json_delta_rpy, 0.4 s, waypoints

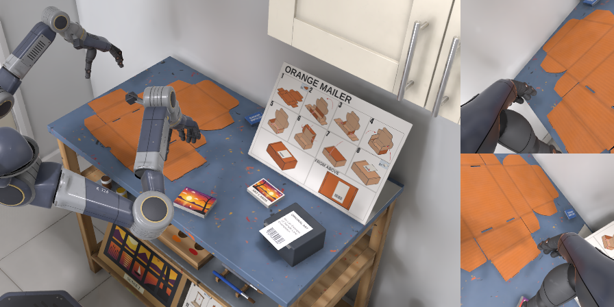R 542 -203 903, -17 -5 -98, 94 28 -18, 96, tips 15 -12 123, 21 106 124, 4 106 125, -13 107 122, -28 104 102. L 647 242 904, 0 0 -100, -95 30 0, 96, tips 22 8 124, 21 -107 123, 4 -107 125, -13 -107 122, -28 -104 102. Base. Camera -285 -1167 2039, 54 50 -68, 67 -74 0

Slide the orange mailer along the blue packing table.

{"right": {"position": {"x": 0.1, "y": -0.1, "z": 0.0}, "thumb": {"thumb_x": 0.0, "thumb_y": 0.1, "thumb_z": 0.0}, "index": {"index_x": 0.0, "index_y": -0.1, "index_z": 0.0}, "ring": {"ring_x": 0.0, "ring_y": -0.1, "ring_z": 0.0}}, "left": {"position": {"x": -0.1, "y": -0.1, "z": 0.0}, "grip": 0.32, "thumb": {"thumb_x": 36.0, "thumb_y": -110.9, "thumb_z": -48.9}, "index": {"index_x": 4.9, "index_y": -34.1, "index_z": -23.0}, "middle": {"middle_x": -0.1, "middle_y": -41.3, "middle_z": -18.0}, "ring": {"ring_x": -4.2, "ring_y": -31.0, "ring_z": -17.7}, "little": {"little_x": -11.6, "little_y": -17.4, "little_z": -14.8}}, "base": {"forward": 0.2, "left": -0.1, "turn_left": 0.0}}
